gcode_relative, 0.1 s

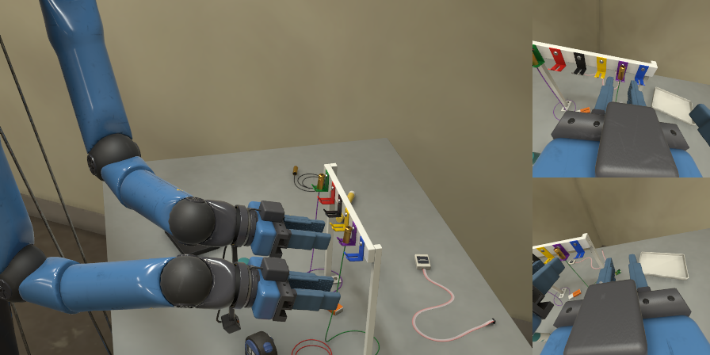R 646 -215 1124, 89 36 -26, 38 -93 0, 28. L 615 -64 1124, 90 36 -26, 38 -93 0, 28. Base. Camera 721 -1187 1929, -15 84 -52, 98 18 0

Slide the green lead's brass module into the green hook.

T2 G91 G1 X0.5 Y-0.5 Z-0.4
